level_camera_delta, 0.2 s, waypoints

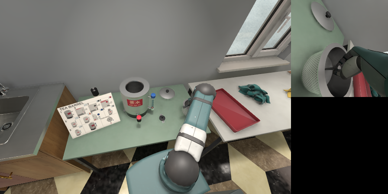R 443 898 680, 33 94 -2, 8 0 100, 3, tips 15 34 124, 16 60 125, 7 44 68. Base. Camera 990, 0 75 66, 100 0 0

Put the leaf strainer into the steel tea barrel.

R500491500500500500497t505536481i508465480m500500498 B500500500
